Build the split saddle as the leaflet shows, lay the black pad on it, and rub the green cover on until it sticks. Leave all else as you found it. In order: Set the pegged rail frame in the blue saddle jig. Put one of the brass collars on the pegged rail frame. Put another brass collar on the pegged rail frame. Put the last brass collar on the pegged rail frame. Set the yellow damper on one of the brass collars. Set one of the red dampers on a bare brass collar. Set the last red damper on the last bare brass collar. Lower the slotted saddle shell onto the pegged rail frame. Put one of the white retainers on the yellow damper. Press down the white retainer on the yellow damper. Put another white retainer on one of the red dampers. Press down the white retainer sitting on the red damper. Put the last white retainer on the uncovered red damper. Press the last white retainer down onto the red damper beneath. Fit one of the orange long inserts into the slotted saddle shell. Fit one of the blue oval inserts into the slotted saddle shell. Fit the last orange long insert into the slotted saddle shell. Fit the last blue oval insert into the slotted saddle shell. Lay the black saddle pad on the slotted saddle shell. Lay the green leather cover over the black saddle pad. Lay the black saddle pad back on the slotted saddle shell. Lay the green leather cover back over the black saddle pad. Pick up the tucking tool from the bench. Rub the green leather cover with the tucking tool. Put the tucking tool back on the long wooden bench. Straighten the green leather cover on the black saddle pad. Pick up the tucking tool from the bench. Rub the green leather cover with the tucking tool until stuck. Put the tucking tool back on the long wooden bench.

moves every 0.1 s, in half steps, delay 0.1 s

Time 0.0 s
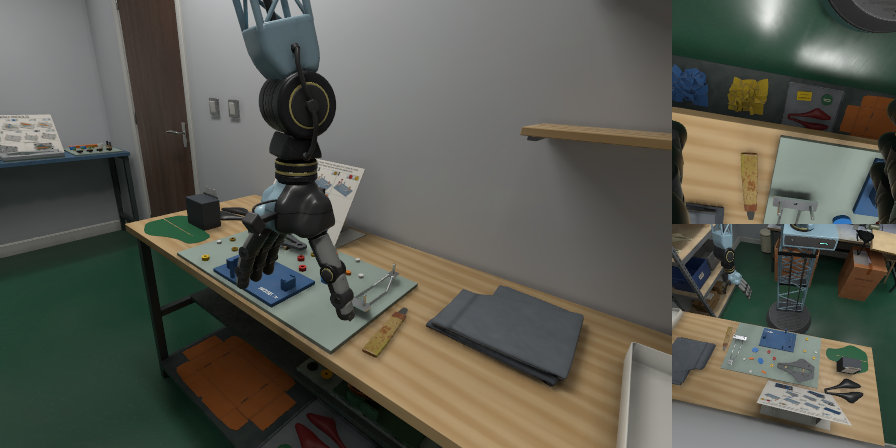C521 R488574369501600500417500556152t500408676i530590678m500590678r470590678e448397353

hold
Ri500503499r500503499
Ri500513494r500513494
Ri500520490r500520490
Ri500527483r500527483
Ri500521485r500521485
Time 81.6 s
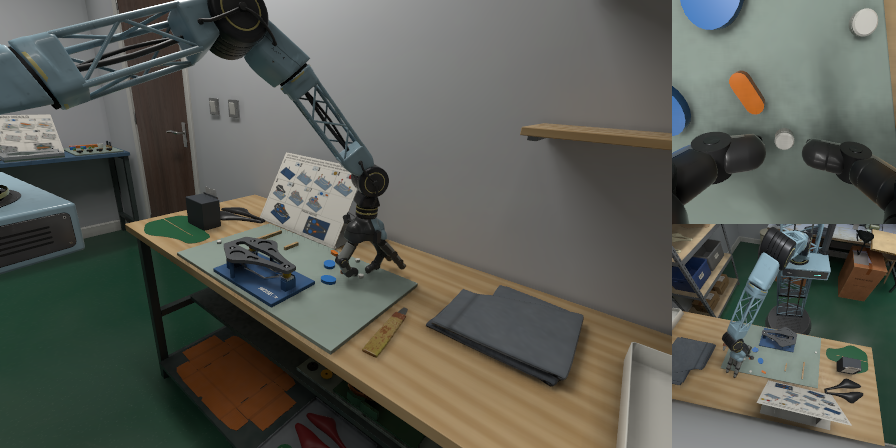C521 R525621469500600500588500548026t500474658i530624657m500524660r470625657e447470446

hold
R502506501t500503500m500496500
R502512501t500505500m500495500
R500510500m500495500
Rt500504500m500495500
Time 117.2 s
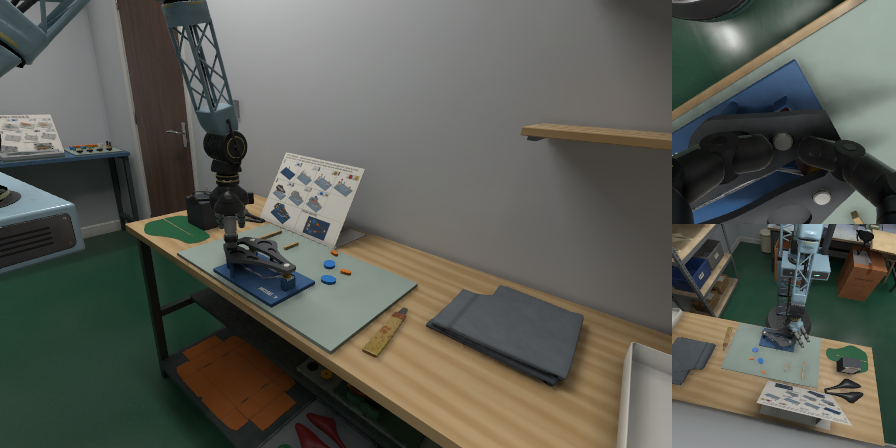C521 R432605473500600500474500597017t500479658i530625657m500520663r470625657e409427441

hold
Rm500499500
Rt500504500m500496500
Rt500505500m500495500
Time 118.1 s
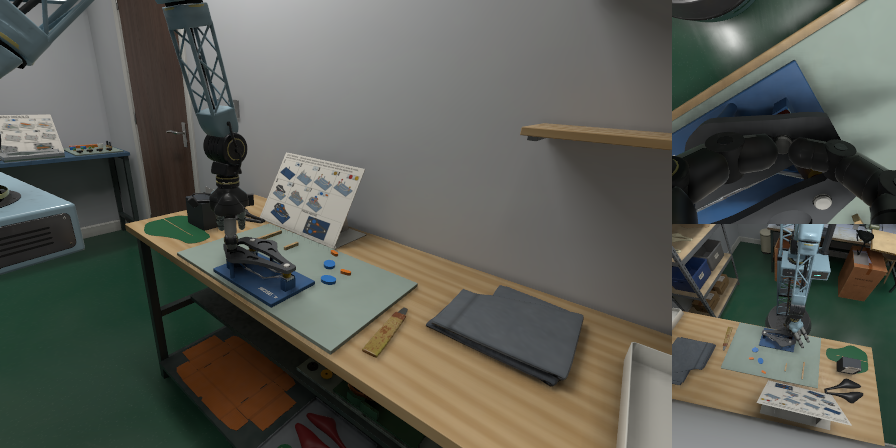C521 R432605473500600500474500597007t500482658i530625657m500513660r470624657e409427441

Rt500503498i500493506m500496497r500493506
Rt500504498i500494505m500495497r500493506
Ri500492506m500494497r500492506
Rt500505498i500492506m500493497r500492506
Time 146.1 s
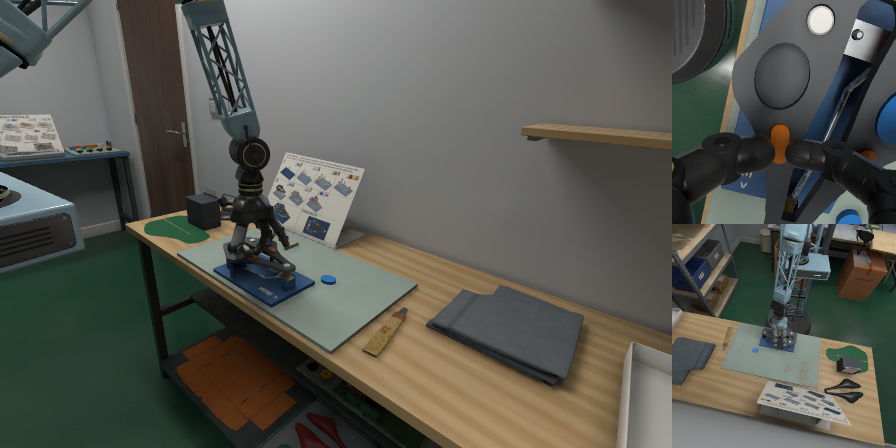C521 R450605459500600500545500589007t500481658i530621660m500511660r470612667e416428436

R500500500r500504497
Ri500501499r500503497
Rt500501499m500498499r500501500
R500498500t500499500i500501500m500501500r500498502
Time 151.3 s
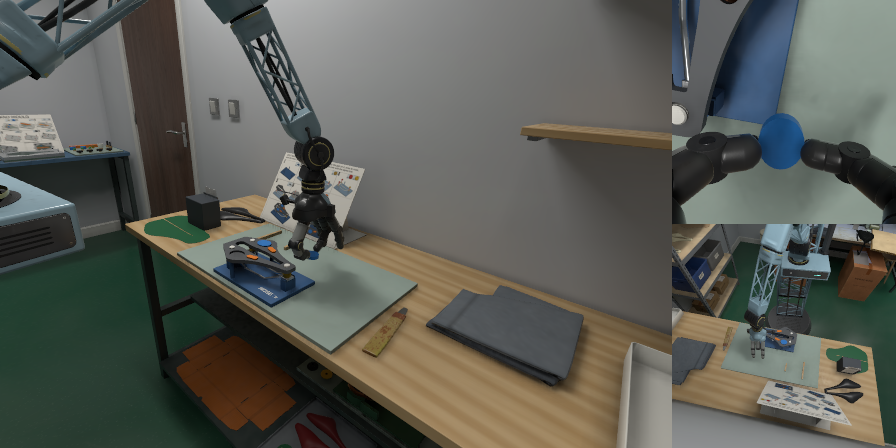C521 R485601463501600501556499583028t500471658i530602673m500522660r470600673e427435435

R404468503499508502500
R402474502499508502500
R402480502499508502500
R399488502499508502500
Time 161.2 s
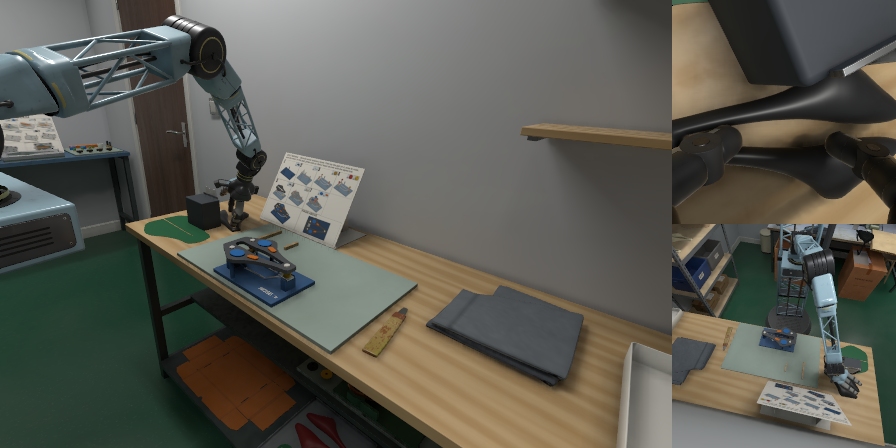C521 R404618576464591522467466588061t500456669i530624657m500541671r470625657e416478475

R502470494499512497500t500510491m500491492
R502476489498520496500m500496496
R504486486496528495500m500497499
R505492484495532492500t500500504m500497499
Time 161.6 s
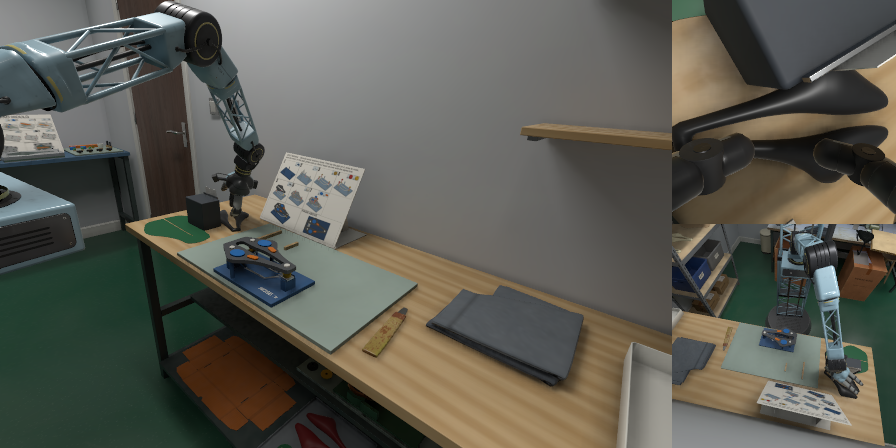C521 R404613574469592525477467592041t500468657i530624657m500532660r470625657e412470473

R502494485495532492500t500498507i500495504m500487496r500495504
R504496483494532494500t500494503i500501500m500498500r500500501
R505496482494532494500t500500497
R505498482494532494500t500505495i500502498m500502501
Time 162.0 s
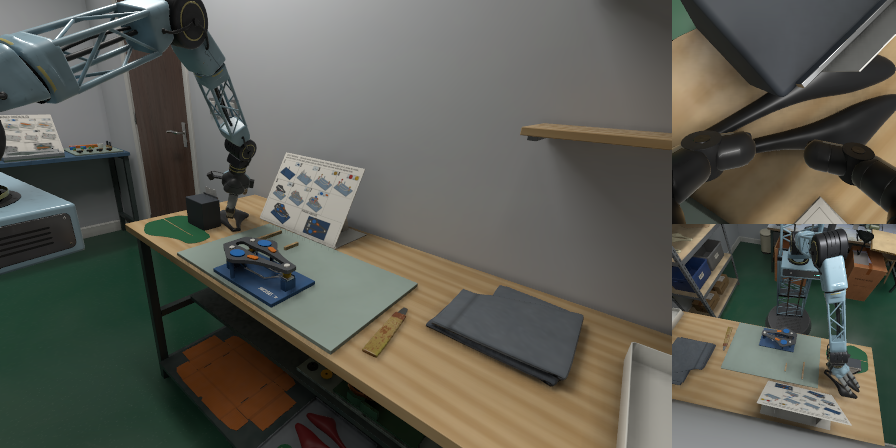C521 R406612571479594528499471596037t500465661i530623658m500525659r470623658e404462473

R504500483494532494500t500512494i500496504m500490496r500496503
R504502483494532494500t500502499i500501500m500502500r500501499
R505502484494532494500
R505502484493532493500r500503498
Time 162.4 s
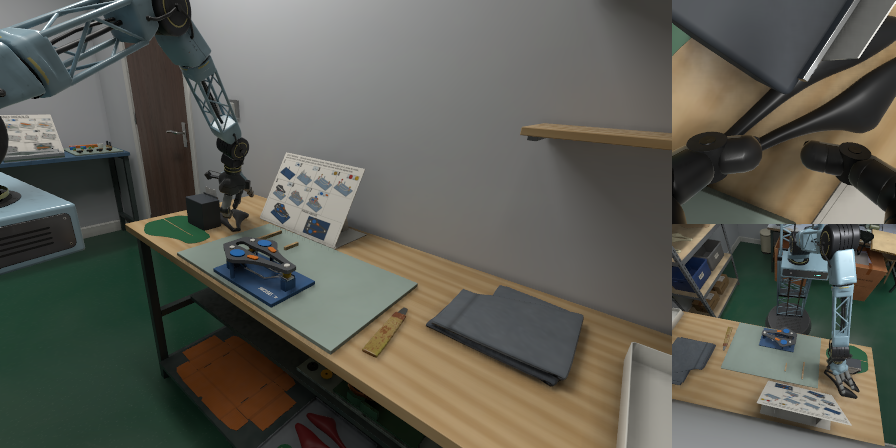C521 R407612567489595528521474594029t500472656i530624658m500524658r470623658e393458474

R505504482492530495500t500498501m500503501
R504504483493530496500e434496515
R505504484493532496500
R504504486492532497500
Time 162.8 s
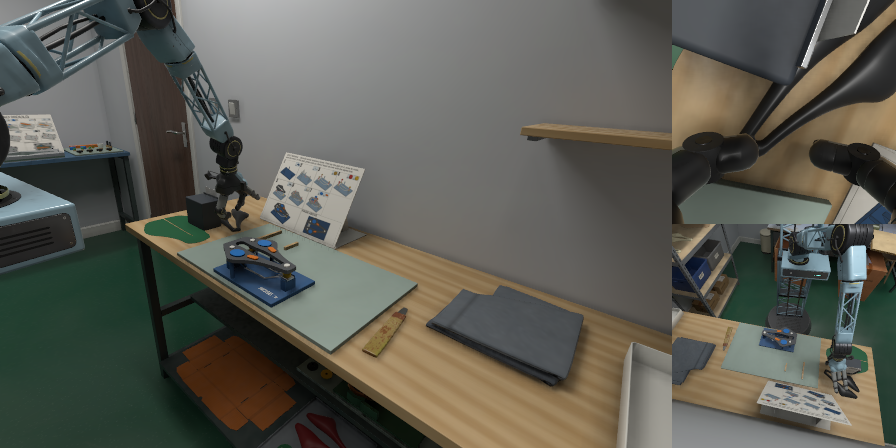C521 R408612563498597525542478588037t500469658i530623658m500529660r470625657e380457477

R504506486492532497500
R507508485492532497500
R504510486490532496500
R503512488492532497500
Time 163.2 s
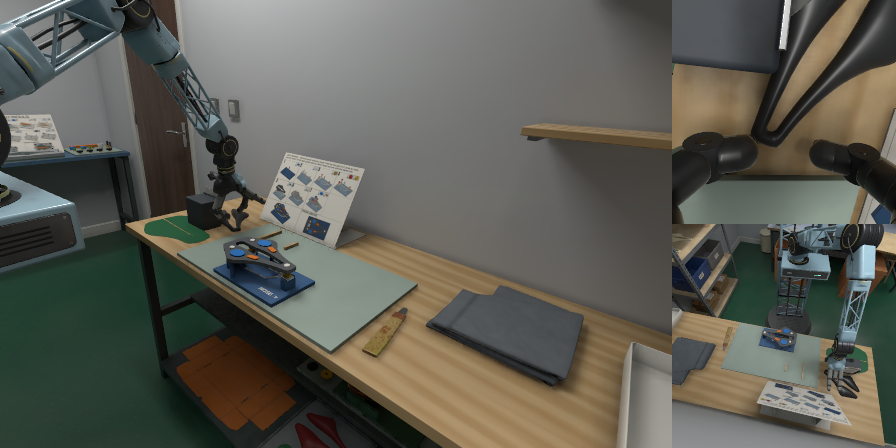C521 R410614560504598519563482576037t500469658i530623658m500529660r470625657e369459480

R503510488492532497500
R505512489491532499500
R504514490493530500500
R503516492493530500500
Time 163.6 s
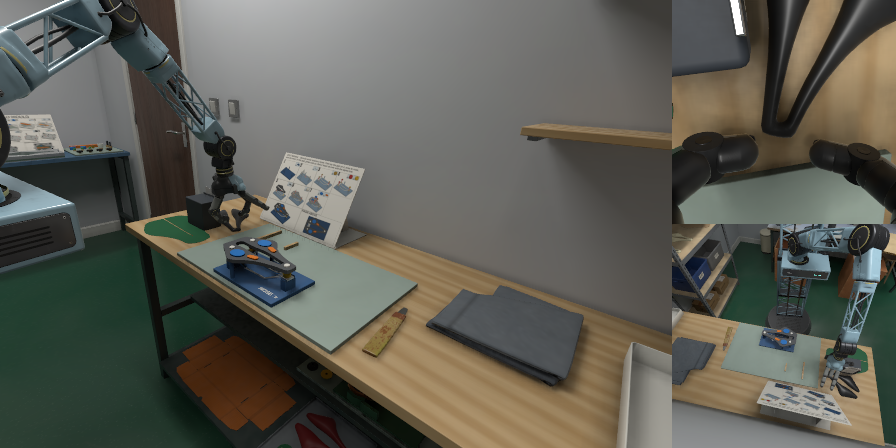C521 R410617558508599512579486560037t500469658i530623658m500529660r470625657e361464483

R504516493492532502500
R502518497492530502500
R502520497494524501500
R498512499497514501500
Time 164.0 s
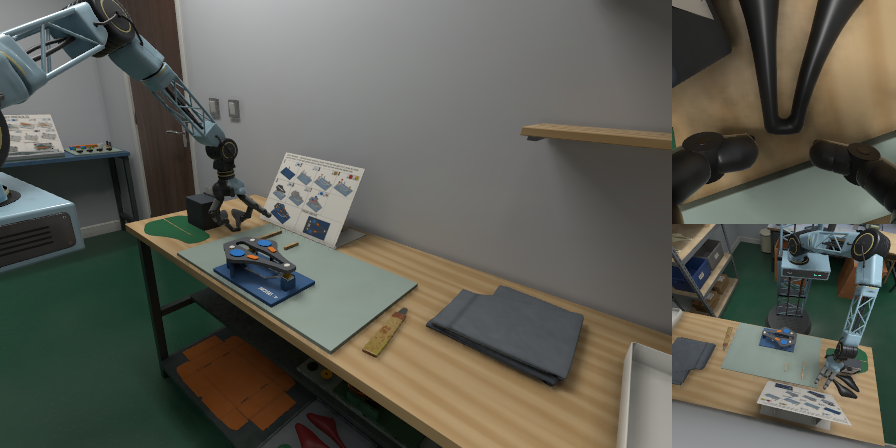C521 R411620556509600504591490541037t500469658i530623658m500529660r470625657e357471486

hold
hold
hold
R505506503500488500500
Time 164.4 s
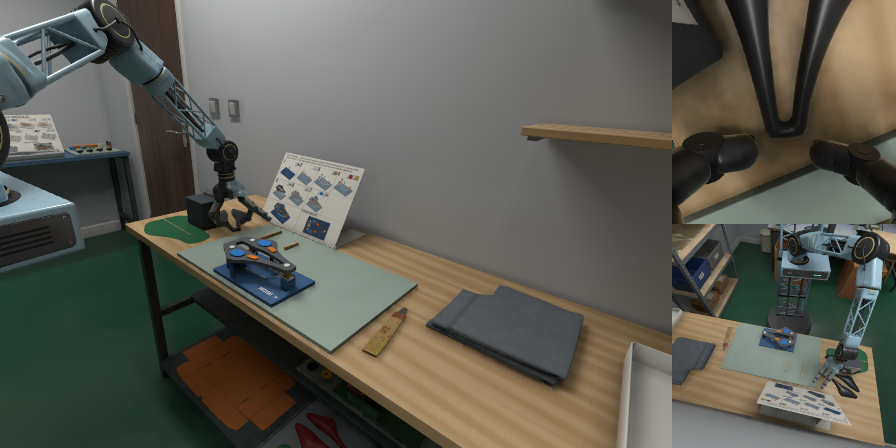C521 R411621556509600503592490537037t500469658i530623658m500529660r470625657e356472486

R508512505500478500500
R508520503500484500500
R502522501
R500520500
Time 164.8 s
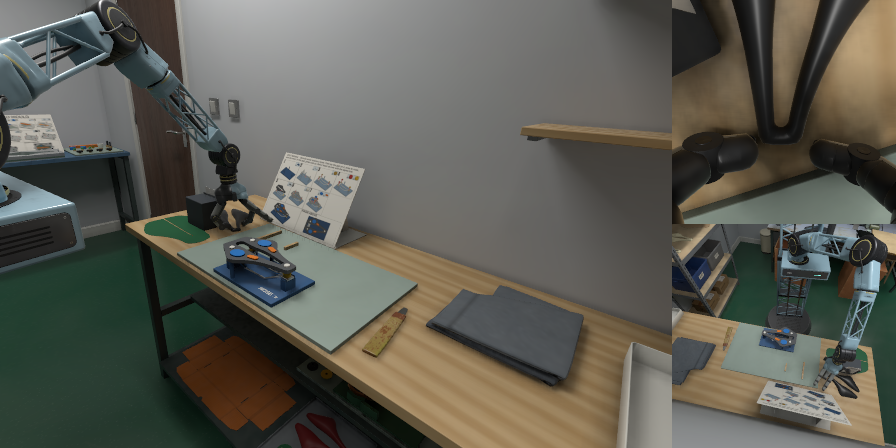C521 R412625557509600504588490547037t500469658i530623658m500529660r470625657e359474487

R501514498
R501508498
hold
hold
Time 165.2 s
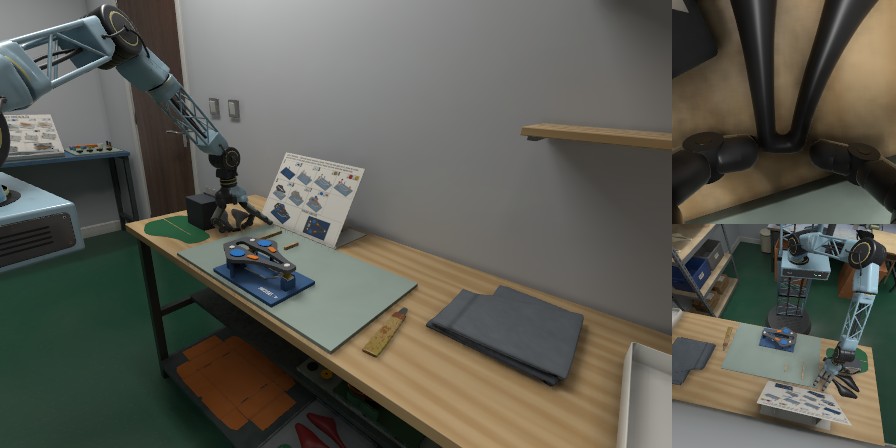C521 R412627557508600504588491546036t500469657i530623658m500529660r470625657e360475487

Rt500504501m500497501
Rt500506501m500495501
Rm500495500
Rm500494500
hold
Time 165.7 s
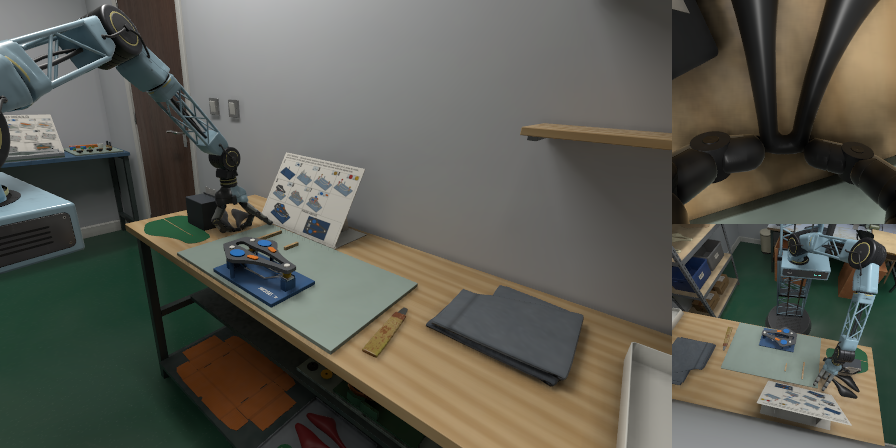C521 R412627557508600504588491546026t500474658i530623658m500524660r470625657e360475487

Rt500502500
Rt500503500
Rt500499500
Rt500500499i500501499m500495498r500499501
Rt500502498i500497502m500492496r500496504
Rt500504498i500493506m500490495r500491507
Ri500491507r500491507
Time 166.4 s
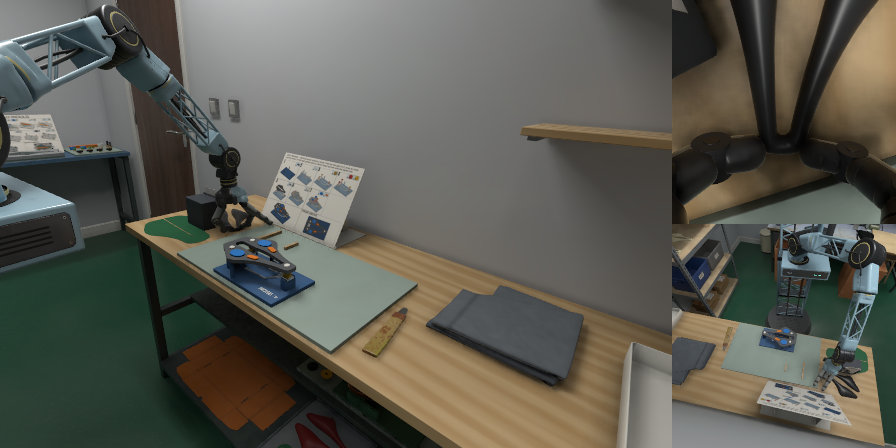C521 R412627557508600504588491546022t500474657i530619662m500520660r470622659e360475487

Ri500493505m500493497r500492506
Rt500505499i500494504m500493498r500492506
Ri500494504
Ri500493504r500492506
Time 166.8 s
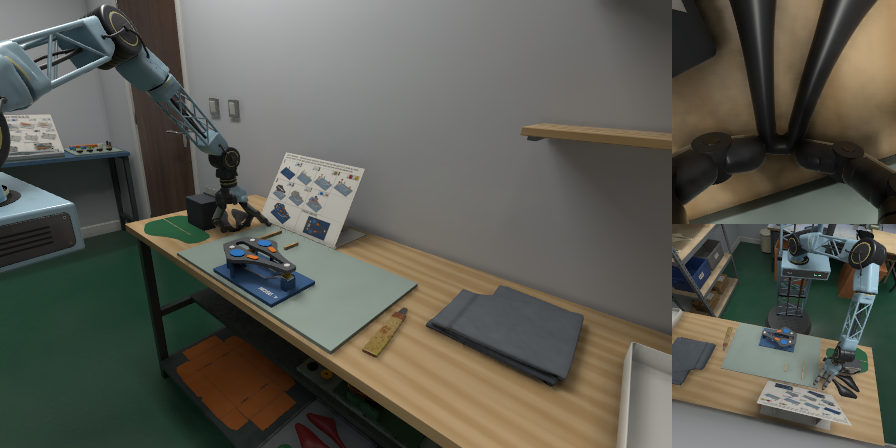C521 R412627557509599504588490546019t500475657i530610668m500518659r470617663e359475487

Rm500495498
Rt500503499m500496499r500492506
Ri500499500m500497499
Ri500502498m500497499r500495503
R498498499497500501500t500502500i500506496m500497499r500498501
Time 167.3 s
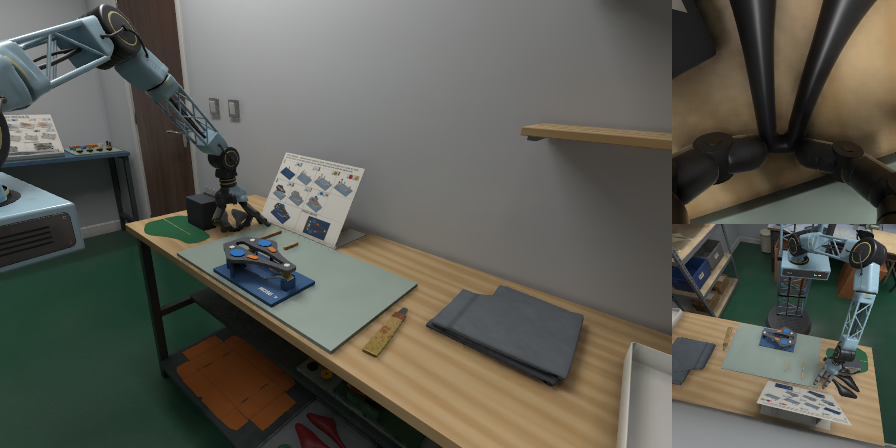C521 R412627557510599505588489546020t500476658i530603672m500518660r470616665e359475487

R500486500491502499500i500509495m500498499r500499500
R502468504484500495500i500509494
R506448509478496491500i500508495r500503498
R509440513474492488500t500502499i500506495r500504497e464528508
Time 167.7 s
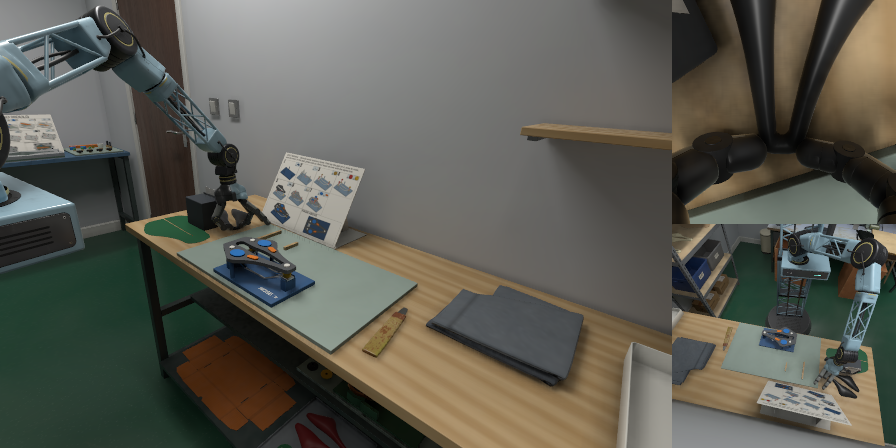C521 R412622557513599497587490548021t500475658i530613666m500519661r470614665e354477488

R510446514476490489500i500505496r500504497e474528507
R512452515479490492500i500503497m500498499r500503498e489526507
R514452516481490493500i500503498r500503498
R514454516482490491500i500502498
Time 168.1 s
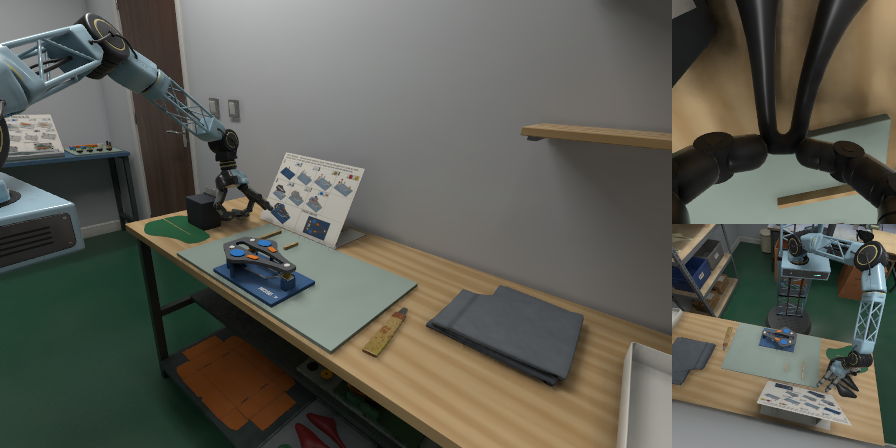C521 R415610560520596482583493555020t500476658i530619661m500519660r470620661e350482489

R514456516482488491500r500501499
R515454514482488491500i500501499
R516454515482488491500r500501499
R515456514483490489500
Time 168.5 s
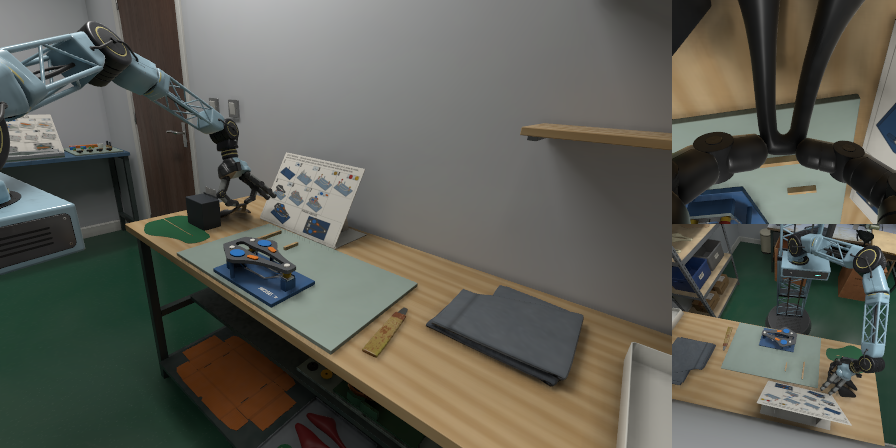C521 R418600563528592472578495562020t500476658i530621660m500519660r470621660e351486490

R514456511483490489500
R512454507483490489500
R512456507483492489500
R510458506486492489500
